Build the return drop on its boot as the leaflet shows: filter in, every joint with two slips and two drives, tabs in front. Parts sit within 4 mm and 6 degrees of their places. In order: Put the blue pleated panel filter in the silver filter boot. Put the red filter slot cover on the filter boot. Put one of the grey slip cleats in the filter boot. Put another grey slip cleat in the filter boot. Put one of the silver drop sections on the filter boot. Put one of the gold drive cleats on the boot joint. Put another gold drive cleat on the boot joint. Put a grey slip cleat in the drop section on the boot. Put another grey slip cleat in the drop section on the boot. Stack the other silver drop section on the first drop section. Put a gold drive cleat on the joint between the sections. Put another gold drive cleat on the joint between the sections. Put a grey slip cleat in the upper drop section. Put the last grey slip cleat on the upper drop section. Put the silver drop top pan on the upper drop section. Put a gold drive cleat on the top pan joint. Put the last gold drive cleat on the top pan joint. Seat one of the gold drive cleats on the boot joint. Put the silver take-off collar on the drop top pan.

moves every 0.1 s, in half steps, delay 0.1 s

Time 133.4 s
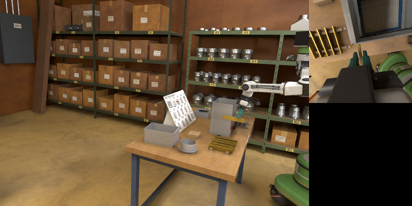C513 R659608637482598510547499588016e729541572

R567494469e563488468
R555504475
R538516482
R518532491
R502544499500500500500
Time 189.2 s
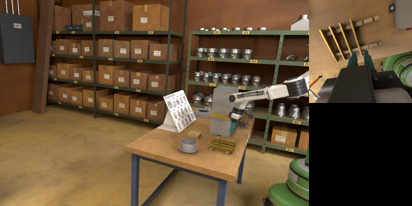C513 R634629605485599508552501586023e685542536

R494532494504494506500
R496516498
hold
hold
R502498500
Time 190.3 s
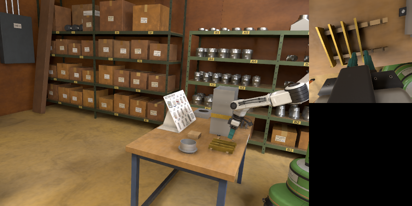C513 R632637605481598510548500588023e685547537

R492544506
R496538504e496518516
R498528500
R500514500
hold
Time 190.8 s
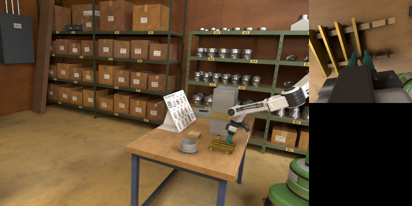C513 R630647606481598510547500588023e685552541

hold
R500500500500500500477
hold
hold
hold
hold
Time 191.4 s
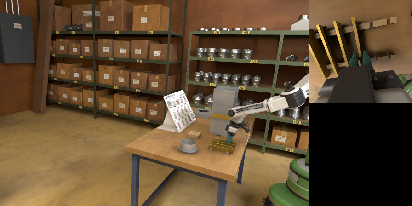C513 R630648606481598510547500588014e685552541

hold
hold
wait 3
R500476500
R502454500
R508438502
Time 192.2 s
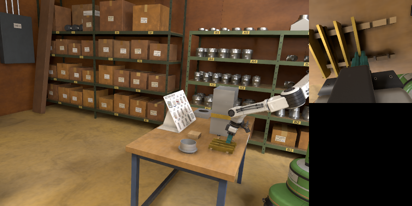C513 R630644606481598510547500588006e685550539

R516432504e498456480
R528420503e500446476
R538410505e505444472
R546406507e509446472
R548406507e508440476
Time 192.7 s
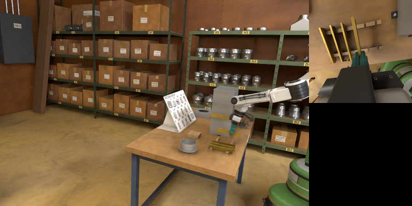C513 R637624607481598510547500588006e686536532

R548406507
R548406507
R548404509
R546404509e510440486
R544406509e508438492
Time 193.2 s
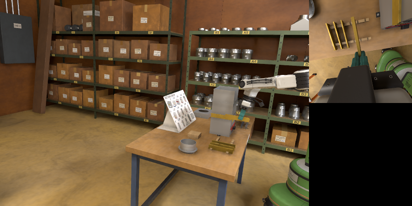C513 R649602608481598510547500588006e688524528

R542410507e510440492
R538422507e510452494
R530436507e508458498
R520456506
R510472504
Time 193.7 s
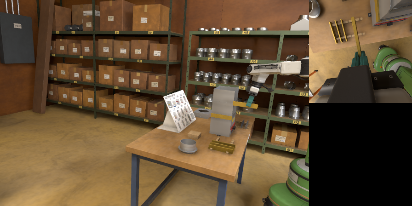C513 R660579610481598510547500588006e691509526

R504484504
hold
R500496502
hold
hold
hold
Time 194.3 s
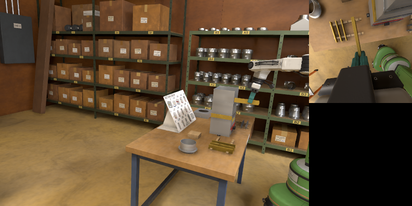C513 R660576611481598510547500588006e691507526

hold
R508512518
R519526540
R525534556
R525538560
R527540560e451520559
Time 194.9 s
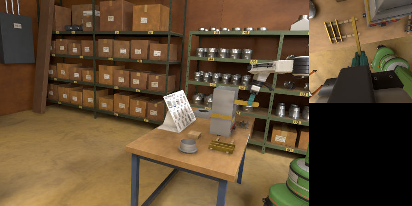C513 R665583621481598510547500588006e683512534

R527536558
R521528548
R515522536
R504512522
R496502510
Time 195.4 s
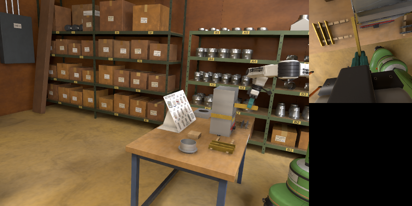C513 R669590632481598510547500588006e674516545

R492498504
R492498504
R492500504
R490500504
R490498506
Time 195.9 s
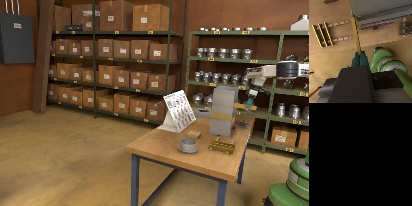C513 R667590633482598510547500588006e674517546

R490498506
hold
R498500502
hold
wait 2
R484498508
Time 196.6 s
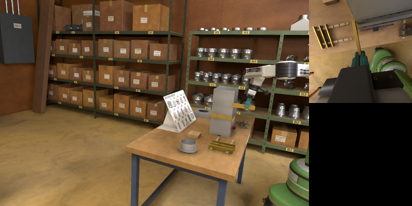C513 R666590634481598510547500588006e673517547

R466498519e490500518
R454500525500500498500e486500526
R452500525e486500526
R460500521
R470500515
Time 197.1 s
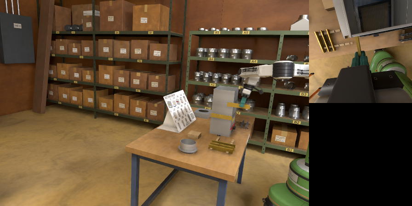C513 R657590639482598510547500588006e671517552

R484500508
hold
hold
hold
R500500500500500500510
hold
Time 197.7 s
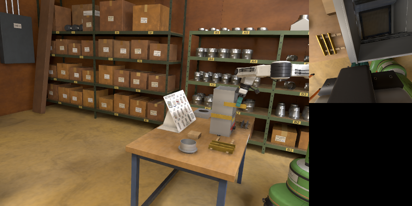C513 R653590641482598510547500588006e670518554

hold
hold
hold
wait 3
R510480494
R522462488
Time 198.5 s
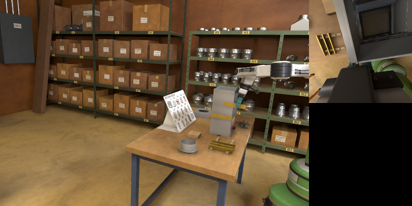C513 R654588640482598510547500588016e670517553

R540462481
R556474477500500500484e515474472
R565486469
R567494469
R556502475
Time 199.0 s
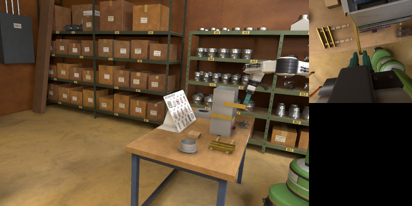C513 R668582633482598510547500588016e674512546

R538514481
R520532490
R504544500500500502500e496526502
R474534514504500508500e492516512
R448514527508500514500
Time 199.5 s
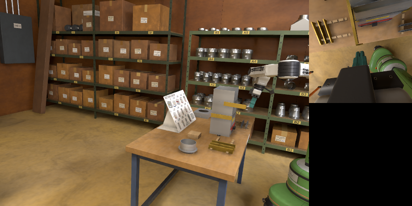C513 R671590632479597511547500588000e675516545

R435502535510500520500
R433500535510500522500
R435498535510500522500
R441498531510500518500e490506514
R454498523506500512500
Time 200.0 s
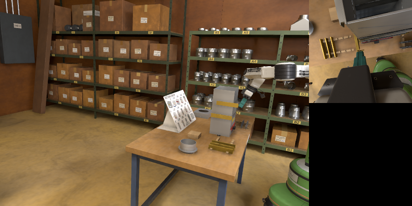C513 R656590640464592519547500588000e673519548

R472498514
R486498508
hold
hold
hold
R518500490
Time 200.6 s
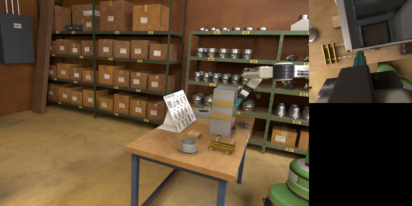C513 R650590643461590521547500588000e672519550

R534502481500500500523
R532506475500500498500
R517514472
R495532458498500496500e521510466
R475548442498500494500e529510457
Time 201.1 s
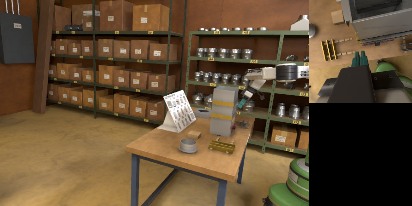C513 R656592637462590521547500588015e676521543

R461560431496500494500
R457566427496500494500
R455568427498500494500e533522459
R455566425498500494500
R455566425494500490500
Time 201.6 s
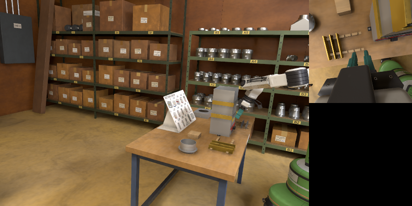C513 R645609619467593518547500588023e684526532

R455568427492500484500
R457570431492500484500
R459570433492500486500e502532504
R463564443494500490500e500530506
R471554455496500494500e500526506
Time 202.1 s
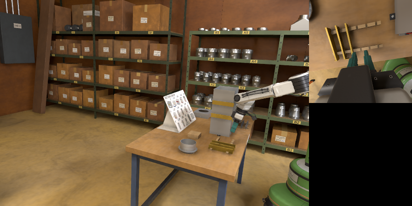C513 R633627601479597511547500588023e686534532

R481540470498500496500
R488526482
R494514492
hold
hold
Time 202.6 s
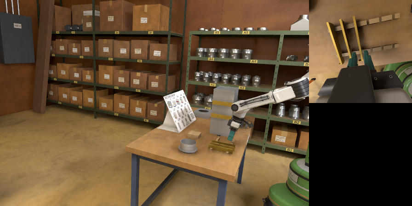C513 R629636595482598510547499588023e686538533

hold
hold
R492514506
R482530510
R482542510
R486544506
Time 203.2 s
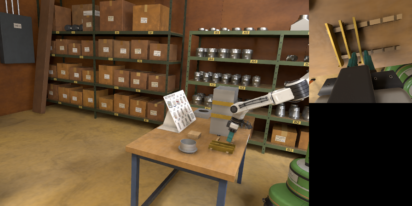C513 R627640596482598510547500588023e685543536

R492540504
R498530502
R500516500
Re496498504
hold
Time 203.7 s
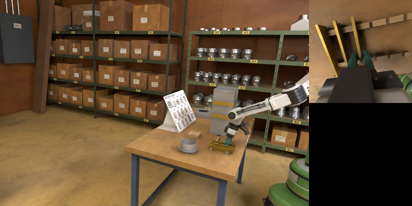C513 R626648597482598510547499588023e684548539

R500498500498500500477
hold
hold
hold
hold
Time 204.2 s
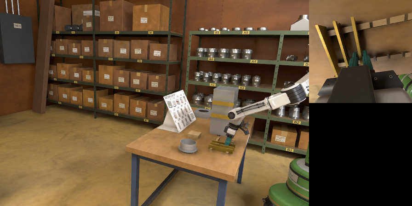C513 R626648597482598509547500588009e684547539

hold
hold
hold
R500476500
R502454500
R506448502
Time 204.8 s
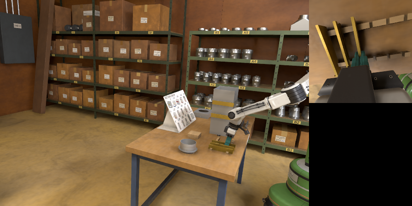C513 R625645597482598510547500588006e684544538

R516452508e500466486
R536448521e500462486
R557442533e502456484
R571436541e502450484
R577434545e500452488
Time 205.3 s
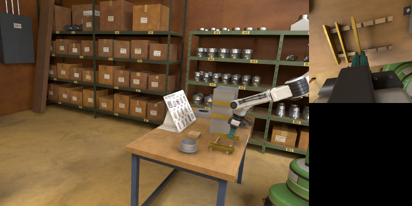C513 R635630602481598509547500588006e684533534

R581434547e496456496
R581434547e494458500
R579432549e492462502
R579434549e488466508
R579434551
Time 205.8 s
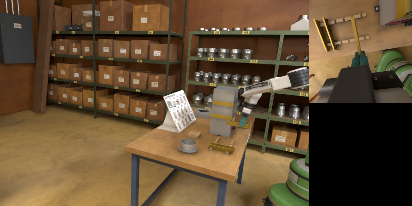C513 R656613614481598510547500588006e683523534

R577434553
R571434557
R565432563
R553434573e453462575
R543436581e452462585
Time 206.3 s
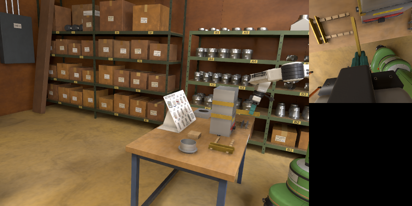C513 R674595629482598509547500588006e674516546

R536436585502500500500e458466595
R532438585e462470593
R525444578e470474585
R519456564e479480570
R513470544e489484550
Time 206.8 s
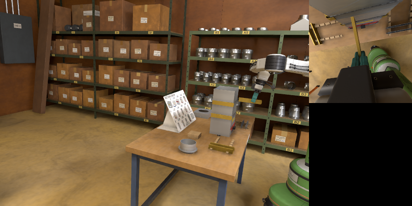C513 R682581648481598510547500588006e666509565

R506478528500500500500
R502488514
R500496508
R500498502
hold
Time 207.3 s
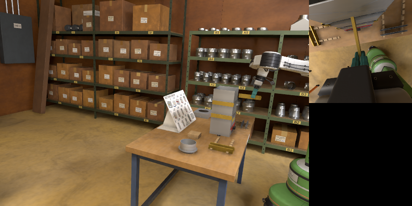C513 R684576655482598510547500588006e664506573

hold
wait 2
R506510516
R515520534
R521526546
R523528552
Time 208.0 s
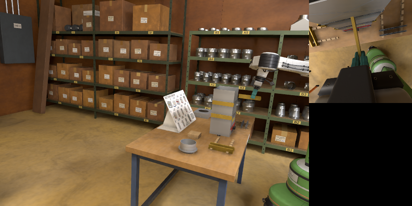C513 R686578660482598510547500588006e663509581

R523530554e493518574
R523530554e495518568
R523530552e499520568
R523528548
R519520540
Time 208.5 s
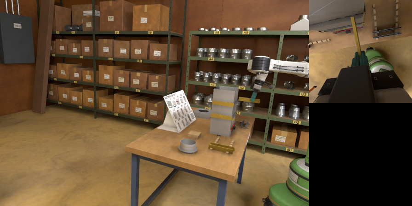C513 R691586672482598510547500588006e662513596

R512516528
R502508516
R496502508
R492500504
R492498504
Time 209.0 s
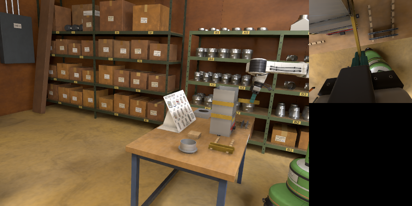C513 R694590678482598510547500588006e662516604

R492498504
R490498506
R490500506
R490500504
hold
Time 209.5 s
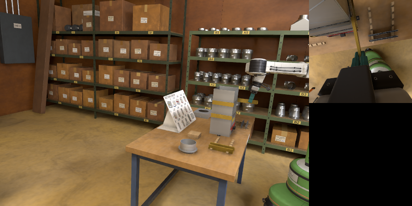C513 R691590680482598510547500588006e662517603

hold
hold
R484498510
R466498519
R454500523e500496500
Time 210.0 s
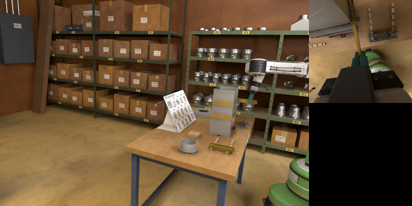C513 R688589681482598510547500588006e662517603

R454500523
R460498521
R470498517
R484500508
hold
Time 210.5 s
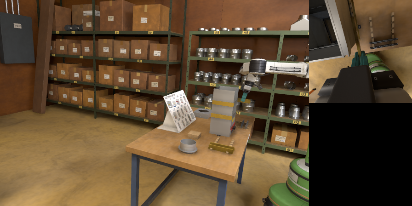C513 R678590686482598510547500588006e662517604

hold
R500498500
hold
R500500500500500500510
R500500500
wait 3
